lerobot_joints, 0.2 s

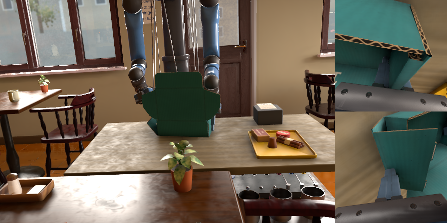R joints -6 -18 112 19 -67 21, 416 -115 90, 42 34 -84, 21 87 45, 0. L joints -5 -4 90 3 -62 -8, 497 167 24, 41 -9 -91, 21 98 0, 13. Torso joints 743. Base. Camera 1863 85 484, -96 -8 -26, -6 100 -7
{"right_j1.pos": -5.9, "right_j2.pos": -17.7, "right_j3.pos": 112.2, "right_j4.pos": 18.7, "right_j5.pos": -67.4, "right_j6.pos": 21.0, "right_grip.pos": 0, "left_j1.pos": -5.0, "left_j2.pos": -3.8, "left_j3.pos": 90.5, "left_j4.pos": 3.4, "left_j5.pos": -62.3, "left_j6.pos": -8.3, "left_grip.pos": 14, "t1.pos": 742.8, "forward.pos": 0.0, "left.pos": 0.0, "turn_left.pos": 0.0}

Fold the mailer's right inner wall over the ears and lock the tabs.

{"right_j1.pos": -11.3, "right_j2.pos": -16.6, "right_j3.pos": 112.5, "right_j4.pos": 11.6, "right_j5.pos": -67.3, "right_j6.pos": 27.1, "right_grip.pos": 37, "left_j1.pos": -5.1, "left_j2.pos": -3.8, "left_j3.pos": 89.9, "left_j4.pos": 3.4, "left_j5.pos": -61.7, "left_j6.pos": -8.2, "left_grip.pos": 11, "t1.pos": 742.5, "forward.pos": 0.0, "left.pos": -0.1, "turn_left.pos": 0.0}
